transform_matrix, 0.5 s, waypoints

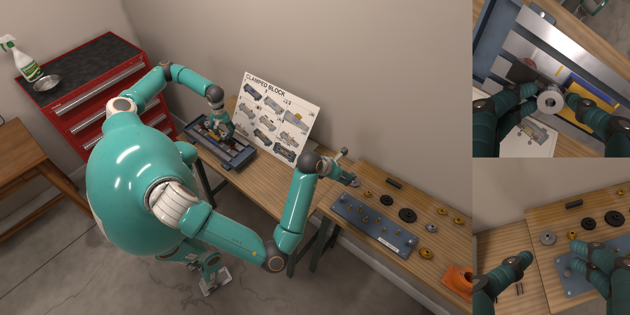R 563 -391 230, 69 -6 -72, -9 -100 0, 41, tips 0 -30 145, 12 29 146, -12 29 147. L 382 128 120, 0 0 -100, -66 75 0, 32, tips 0 25 146, 12 -23 147, -12 -24 147. Base. Camera 5 -710 1066, 28 56 -78, 82 -56 -11
right matrix: 0.714 -0.092 0.694 0.563 -0.069 -0.996 -0.061 -0.391 0.697 -0.005 -0.717 0.230; gripper: 0.041; thumb: 0.000 -0.030 0.145; index: 0.012 0.029 0.146; middle: -0.012 0.029 0.147
left matrix: -0.750 -0.662 0.000 0.382 -0.662 0.750 0.000 0.128 -0.001 0.000 -1.000 0.120; gripper: 0.032; thumb: 0.000 0.025 0.146; index: 0.012 -0.023 0.147; middle: -0.012 -0.024 0.147
base: 0.000 0.000 0.000

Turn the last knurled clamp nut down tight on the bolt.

right gripper: 0.042; thumb: 0.000 -0.031 0.145
left matrix: 0.245 -0.969 -0.001 0.381 -0.969 -0.245 0.001 0.127 -0.001 0.001 -1.000 0.120; thumb: 0.000 0.025 0.145; index: 0.012 -0.024 0.147; middle: -0.012 -0.023 0.147
